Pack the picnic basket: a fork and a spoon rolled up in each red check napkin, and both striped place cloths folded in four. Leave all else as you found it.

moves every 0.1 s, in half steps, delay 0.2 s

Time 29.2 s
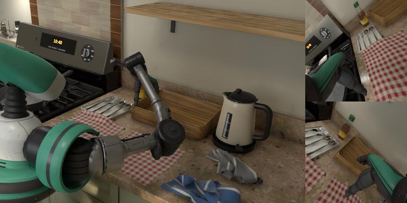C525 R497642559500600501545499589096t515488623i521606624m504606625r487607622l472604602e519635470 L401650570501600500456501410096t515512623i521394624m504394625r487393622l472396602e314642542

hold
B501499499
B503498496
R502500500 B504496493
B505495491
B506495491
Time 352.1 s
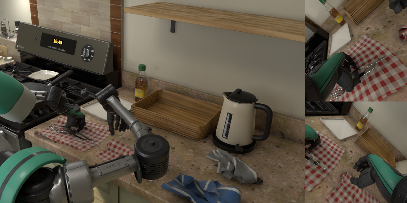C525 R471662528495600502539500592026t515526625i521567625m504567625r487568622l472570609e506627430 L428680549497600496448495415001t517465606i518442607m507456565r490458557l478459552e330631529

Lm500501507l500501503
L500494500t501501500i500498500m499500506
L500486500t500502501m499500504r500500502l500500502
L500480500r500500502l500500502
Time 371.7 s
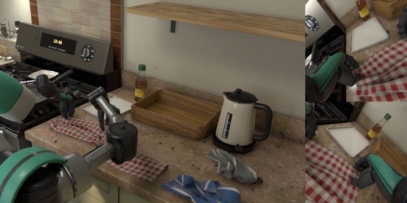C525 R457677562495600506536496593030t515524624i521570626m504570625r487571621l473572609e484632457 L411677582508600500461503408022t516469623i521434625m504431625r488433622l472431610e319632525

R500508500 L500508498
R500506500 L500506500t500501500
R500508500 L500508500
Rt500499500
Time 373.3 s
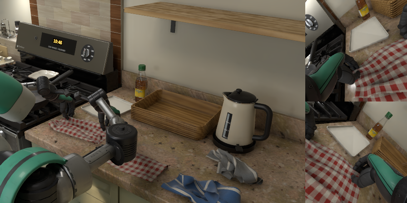C525 R457679562495600506536496593011t516537621i521561624m504565624r487564621l472565609e484633457 L412678583508600501461504408004t516458621i520440624m504438623r488438622l473436610e319632525

Rt502512495i500489497m500496500r500496500l500496500 L500502502t501492497i499507498m500503500r500502500l500502500
R500502502m500496499r500496500l500496500 Lt501488495i499510497m500504500r500502500
R503502504t502513494i500488496m500496499r500496500l500496500 L502504502r500502500l500502500
Rt502514494i499487496m500496500r500497500 L502504502t501486493i500512496m500504499r500502500l500502500
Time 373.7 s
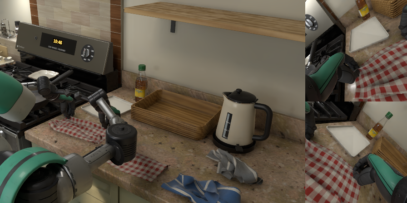C525 R457679563495600506536496593000t516546619i520558624m504558623r487560621l472562609e484634457 L412678583508600501461504408000t517455620i521441624m504442623r488441622l473439610e319632525

Rt502515493m500496499l500498500 L500504502t502484493i500513496m500504499r500502500l500502500
R502504502t502516493i499486495r500498500l500498500 L501504504t502484492i500514495l500502500
R503504504t502518492i499485494m500496499r500498500l500497500 L503504504t502483492m500504499r500502500l500502500
R503504504i499484494r500498500 Lt502482491i499515494m501504498l500502500
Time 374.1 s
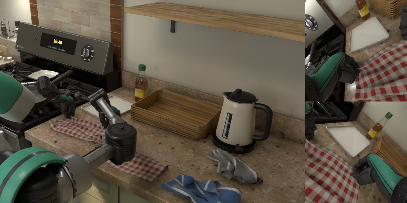C525 R457679563495600506536496593000t516545620i521557625m504555623r487556621l472558609e483634457 L412678583508600501461504408000t517454620i521441624m504445623r488444622l472442610e320632525

Rt502518491r500498500
R502504502t502519491i499483494m501496499r500498500l501499500 L500504502i498516494m500504498r500501500
Rl501499500
Ri499482493m500496498l500498500
Rt503520490m500495498r500499500 Lt502481491l500501500
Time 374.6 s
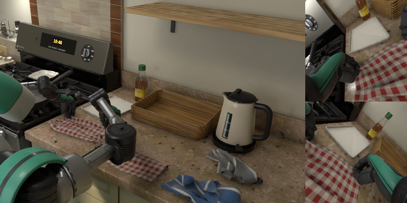C525 R458678564495600506536496593000t516546621i520557625m504553623r487552621l472555609e483634458 L412678584508600501461504408000t517453620i522441625m504446623r488446622l472444610e320632526

Lm501504499
Rr500499500 Lr500501500
Ri501481493
L500506502t502481490i499517494m500505498l500501500
Rt503521489r500499500
Rm500495498l500499500
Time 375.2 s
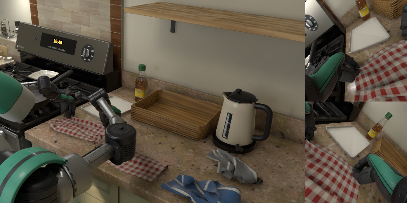C525 R458678564495600506536496593000t516546621i522557626m504552623r487551621l472553609e483634458 L413678584508600501461504408000t516453621i521441625m504446624r488447622l472445610e320632526

Rr500499500 Lt502480490i499518493m501505498r500501500
hold
Rt503521490m501495498
Lm500506497l500501500
Rr500499500l501499500
Rt503521489i496482492m500494497
Rm500493497
Rl500499500
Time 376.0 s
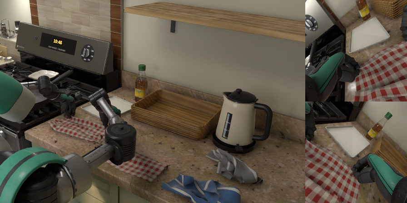C525 R458678564495600506536496593000t516548621i524556626m504553624r487549622l472551609e483634458 L412678584508600501461504408000t517453621i523441625m504447624r488448622l472447610e320632526

hold
Rr500499500
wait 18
R502502500 L500504500
R500500500 L500500500
R500492498498502500500 L500494500500502500500
R499484494 L500486500
R498478492500502500500 L500480500500502500500
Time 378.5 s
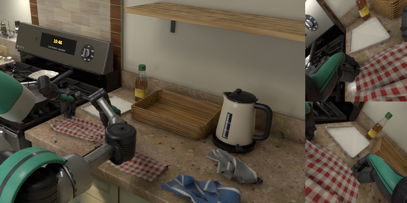C525 R458678564495600506536496593000t516548621i525555626m503552624r487548621l472550609e483633458 L412678584508600501461504408000t517453621i523441626m504447624r488448622l472447610e320632526

R498476492502504500500 L500480498500504500500r500501500
R499476494 L500480498
R497478495500502500500 L500480500500502500500
R496480493 L500480498500502500500
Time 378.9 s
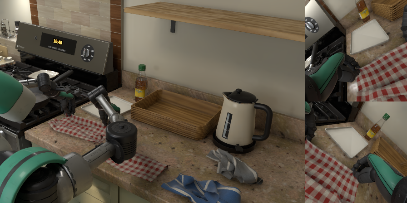C525 R458674562495600506538496592000t516548621i525555626m503552624r487548621l472550609e484631457 L413675584508600501459504409000t517453621i523441626m504447624r488449622l472447610e320631525

R496480491500502500500 L499482496500504500500
R495480487 L496484493502504500500
R493482485502500498500 L496486491
R495486485 L494486491502502500500
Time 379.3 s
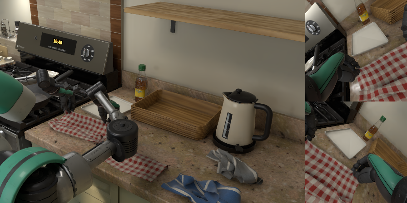C525 R457670561495600506539496592000t516548621i525555626m503552624r487548621l472550609e485629456 L412671583508600500457504410000t517453621i523441626m504447624r488449622l472447610e319630525

R493486485502500500500 L494488491502504500500
R493484485502500500500 L494488491502504498500
R495484485502500500500 L496486489502504498500
R492484483502500500500 L496486489504504499500
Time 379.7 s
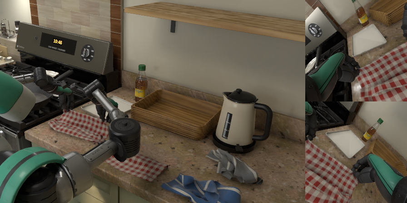C525 R455667558496600508539494592000t516548621i525555626m503552624r487548621l472550609e487628455 L411668582508600502455506411000t517453621i523441626m504447624r488449622l472447610e317630524

R492484483502500500500 L494486489504504499500
R495484485502500500500 L494488489
R493486485502500498500 L494490489502504500500
R490490482504500497500 L493490487502504498500
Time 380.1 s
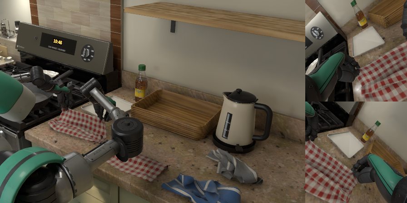C525 R454663555496599510539492592000t516548621i525555626m503552624r487548621l472550609e489626453 L410665579510599504453508412000t517453621i523441626m504447624r488449622l472447610e315630523

R492492479 L492492483502504498500
R492494479502500500500 L490492484504504497500
R490494480504500499500 L490494484
R490496480 L490494484502504500500
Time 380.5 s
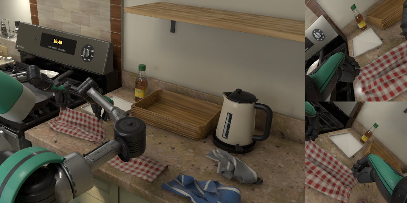C525 R452661551498599512539490591000t516548621i525555626m503552624r487548621l472550609e491625451 L409663577511599505450510414000t517453621i523441626m504447624r488449622l472447610e312630522

R490496480504500499500 L490494484504504499500
R490494480 L492492481504504497500t501480489
R490494480502500498500 L490494482504504497500
R490496480504500497500 L490494484
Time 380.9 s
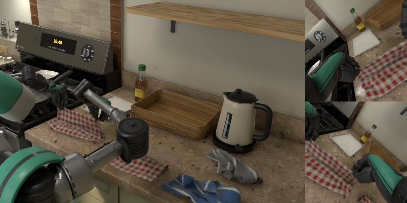C525 R450660547498599515539487591000t516548621i525555626m503552624r487548621l472550609e493624449 L407662573512599507448513415000t517453621i523441626m504447624r488449622l472447610e308630519

R490498480 L490496484502502500500
R490502480502500500500 L490500484504504497500
R490504480504500499500 L490504484
R490508480 L490506482502502498500
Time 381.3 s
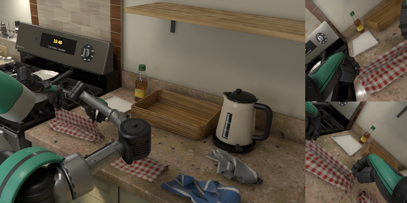C525 R448659543500599517539484591000t516548621i525555626m503552624r487548621l472550609e494624447 L405661570514599509447515417000t517453621i523441626m504447624r488449622l472447610e305630517

R492508481502500500500 L490508482502502498500
R490508482504500497500 L492508483504502499500
R490508482 L490508484504502499500
R490508480502500500500 L490508484502502498500
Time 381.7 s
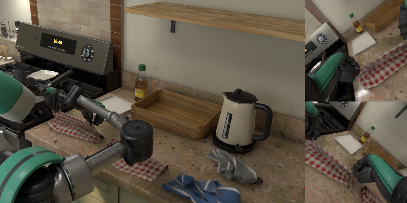C525 R445661539500598519539482590000t516548621i525555626m503552624r487548621l472550609e496624445 L403662566516598511445518418000t517453621i523441626m504447624r488449622l472447610e301631514

R490510480504500499500 L490508482502502498500
R490510482 L492508483504502497500
R490510482502500500500 L492508483
R490512484502500500500 L493510485502502500500
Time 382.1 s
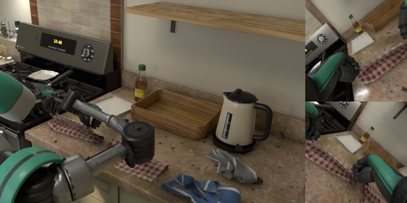C525 R443662535502597522539479590000t516548621i525555626m503552624r487548621l472550609e497625444 L401664563518598513444521420000t517453621i523441626m504447624r488449622l472447610e297632511

R492514483504500497500 L491510487502502500500
R493514485 L493510487502500498500
R493516485502500500500 L493510487502500498500
R493518485502500500500 L493510487504502497500
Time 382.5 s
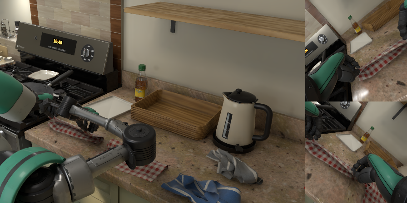C525 R441665532503597524538477589000t516548621i525555626m503552624r487548621l472550609e498626443 L400666560519597515443523421000t517453621i523441626m504447624r488449622l472447610e294632508

R493516485 L494510489
R493516487502500500500 L494510489
R493516487504500499500 L494512489502500500500
R493516487 L494510489
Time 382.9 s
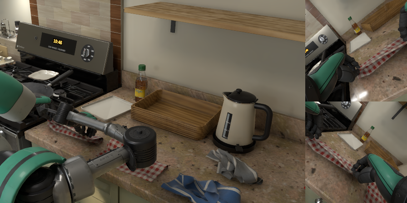C525 R440669529503597526538475589000t516548621i525555626m503552624r487548621l472550609e498628443 L398669557521596516443526422000t517453621i523441626m504447624r488449622l472447610e292632505

R493514487502500498500 L494510489502502498500
R496510489 L494508491
R496508493
L500500498
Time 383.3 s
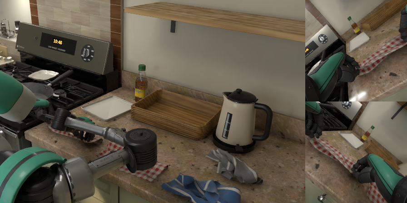C525 R438672526504596528538473588000t516548621i525555626m503552624r487548621l472550609e498629443 L397671555522596518443527422000t517453621i523441626m504447624r488449622l472447610e290633503

L500500500
hold
hold
hold
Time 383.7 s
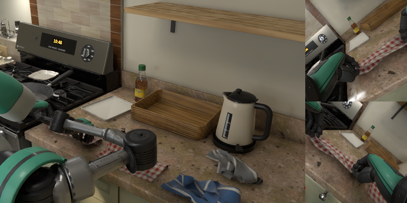C525 R438673526504596528538473588000t516548621i525555626m503552624r487548621l472550609e498630443 L397672554522596517443527422000t517453621i523441626m504447624r488449622l472447610e290633502

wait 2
L498498500
hold
L498498500502500500500
hold
L500500500
hold
R500500498
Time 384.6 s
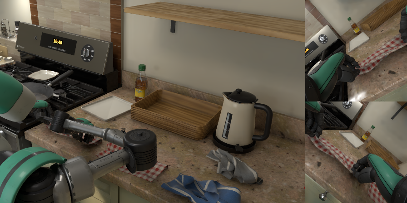C525 R438673526504596528538473588000t516548621i525555626m503552624r487548621l472550609e498630443 L397672555522596518443528423000t517453621i523441626m504447624r488449622l472447610e289633502

L497500496
R497502496 L497502495498500500500
R496502493498500500500 L494502493
R496504493 L494504491498500502500
R496504493498500502500 L494504489498500502500
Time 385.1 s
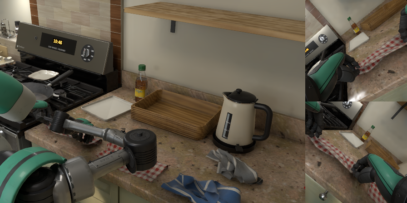C525 R438673525504596528538473588000t516548621i525555626m503552624r487548621l472550609e498630443 L396672554522596518443527422000t517453621i523441626m504447624r488449622l472447610e289633502

R496504491496500503500 L494504489496500503500
R496504493496500501500 L494504489496500503500
R496506493492500502500 L494506491493500504500
R497506495489500504500 L495508495489498506500
